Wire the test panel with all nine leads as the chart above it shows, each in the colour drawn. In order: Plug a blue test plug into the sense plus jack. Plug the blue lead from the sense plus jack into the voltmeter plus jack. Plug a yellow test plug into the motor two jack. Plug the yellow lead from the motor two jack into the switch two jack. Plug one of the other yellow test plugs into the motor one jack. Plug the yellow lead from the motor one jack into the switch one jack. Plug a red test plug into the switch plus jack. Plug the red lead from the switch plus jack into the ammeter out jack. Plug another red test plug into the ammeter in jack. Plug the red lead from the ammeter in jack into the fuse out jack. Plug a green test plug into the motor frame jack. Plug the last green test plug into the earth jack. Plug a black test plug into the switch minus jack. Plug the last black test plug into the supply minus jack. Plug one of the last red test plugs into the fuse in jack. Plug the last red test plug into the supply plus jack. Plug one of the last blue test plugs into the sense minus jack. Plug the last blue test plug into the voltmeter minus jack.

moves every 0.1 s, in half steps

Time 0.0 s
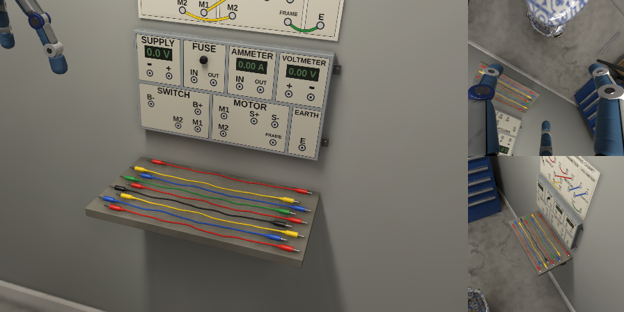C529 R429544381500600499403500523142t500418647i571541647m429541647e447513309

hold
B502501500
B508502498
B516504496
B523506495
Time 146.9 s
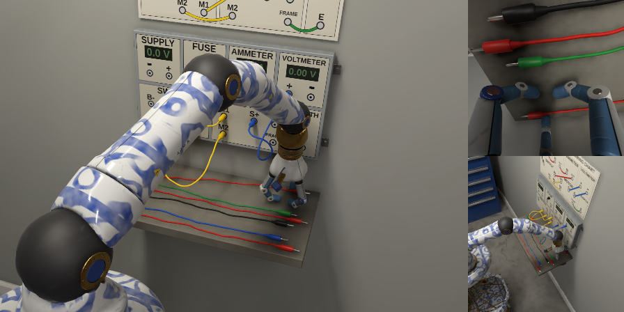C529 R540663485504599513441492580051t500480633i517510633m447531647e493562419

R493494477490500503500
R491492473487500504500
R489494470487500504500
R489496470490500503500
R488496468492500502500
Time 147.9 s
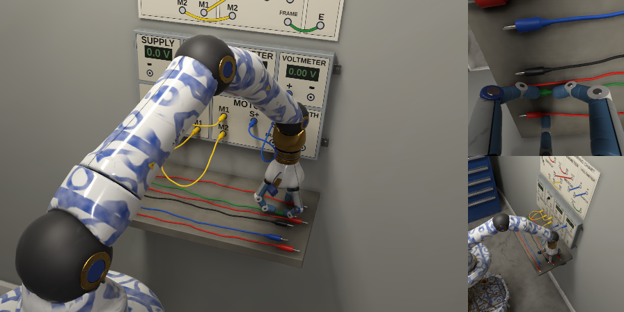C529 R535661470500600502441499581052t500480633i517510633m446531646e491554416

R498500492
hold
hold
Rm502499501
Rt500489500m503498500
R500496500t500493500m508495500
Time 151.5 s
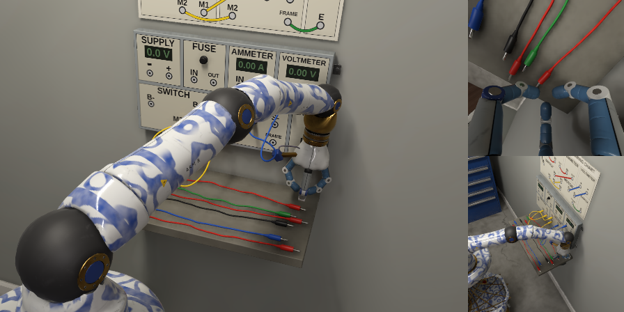C529 R549654480492600499523502597022t500481632i516510633m484509632e500577421

R494504501
R486510503500502500500
R473518504499506498500
R467526505499506498500
R470528506500506500500
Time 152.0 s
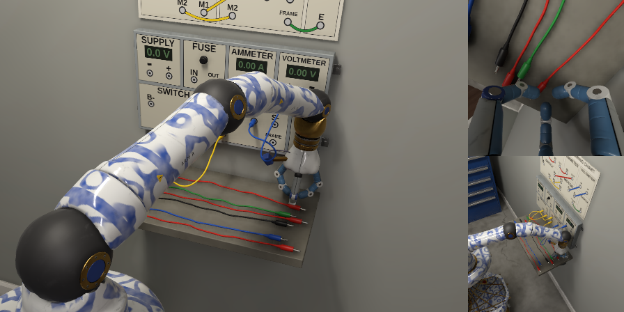C529 R544658481493600499526503597022t500481632i516510633m484509632e496574422

R478530504
R487528502
R494520501500502500500
R500512500
R502508499500500500500
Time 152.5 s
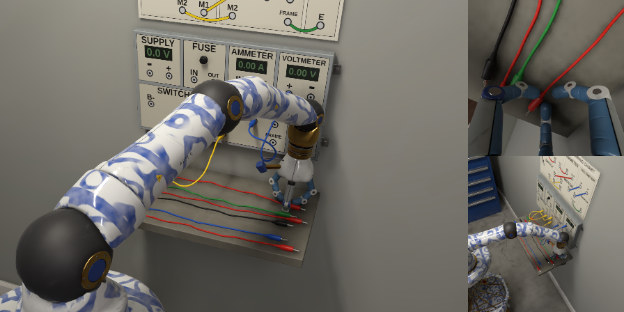C529 R541664481493600499528503596022t500481632i516510633m484509632e495575423

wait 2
Rm499500501
hold
Rt500503500i498498500m501499501
Rt500505500i496497500m503498501
Ri496497500
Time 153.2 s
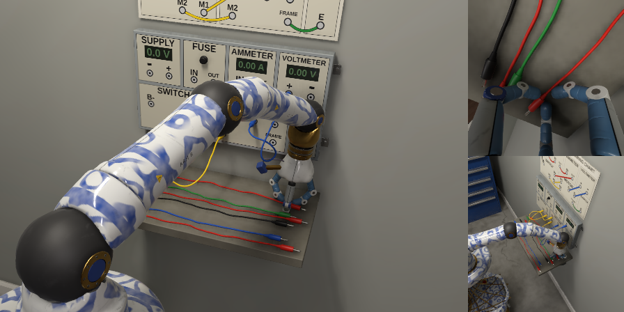C529 R542664481493600499527503596018t500483632i515508633m485509632e495575423

Rt500504501i495498500m504498501
R498502501t500499500i495498499m499500500
Ri495497500m499500500
Ri495497500
Ri496497500
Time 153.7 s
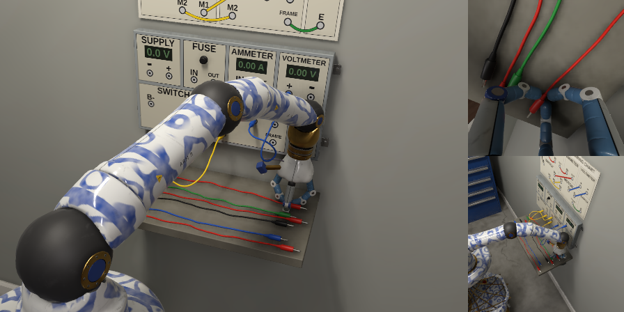C529 R541664481493600499527503596012t500484633i509505633m486508632e495575424

Ri495497500
Ri495497500
Ri495497500
Ri497498499
Rt500503499i497499497m503498499
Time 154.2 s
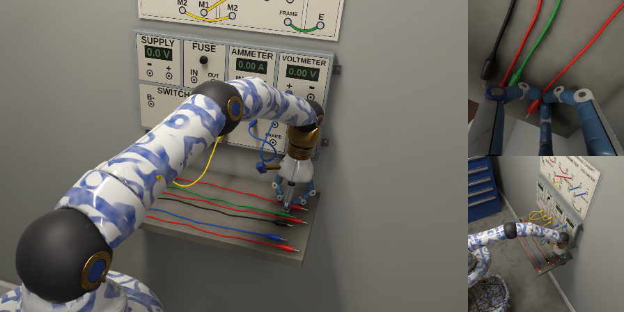C529 R541664481493600499527503596008t500484633i503501633m486508632e495575424

Rt500506497i495497495m506497497
Rt500507496i493496493m508496495
Rt500506497m507496496
Rt500506497i493496495
Rt500504498i496497497m503499499
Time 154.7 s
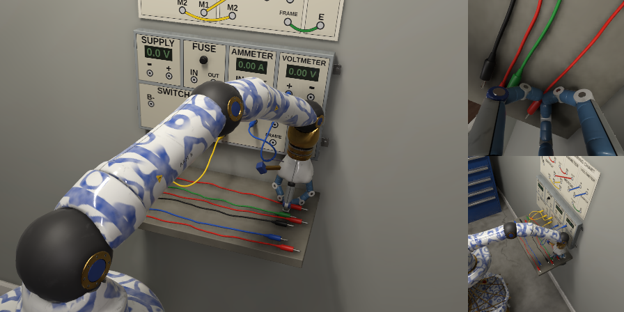C529 R541664481493600499527503596002t500486632i502501631m490506630e495575424

Rt500502499i497498498m501500500
R500500500
Rt500503499
hold
hold
hold
Ri497497498
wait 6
Rt500504498i496497497m503498498
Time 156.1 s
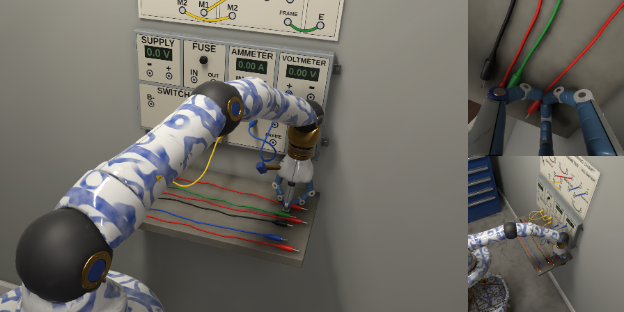C529 R541664481493600499527503596003t500486632i502502632m490506631e495575424

Ri495496496
Rt500505497m504497497
Ri494495495m505497497
Rt500506496i493495494m506496496
Rt500505497i493495495m505497497
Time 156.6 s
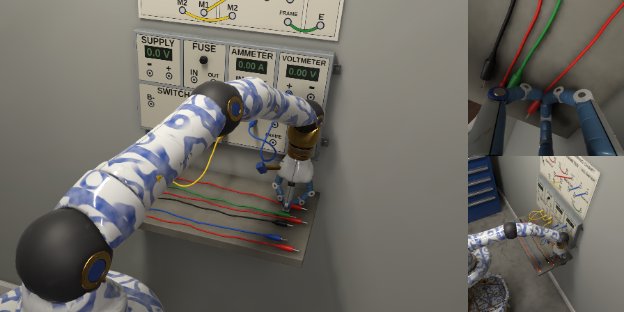C529 R541664481493600499527503596002t500487632i502502632m490506631e495575424

Rt500503499i497497498m501499500
R500496500
R501490497i496497497m502499499
R500482487i496497497
R499476471
